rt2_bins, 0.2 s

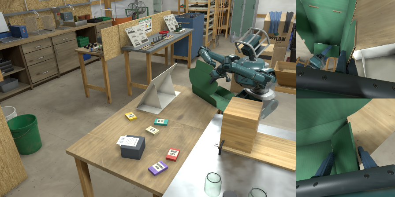R 518 -32 851, 50 5 -87, 6 -100 -2, 62. L 568 182 983, 12 -54 -83, 99 5 11, 3. Base. Camera 1579 1503 1696, -31 -83 -46, -93 37 -4

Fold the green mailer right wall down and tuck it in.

0 128 128 128 128 128 128 112 128 128 128 128 128 128 255 128 128 128
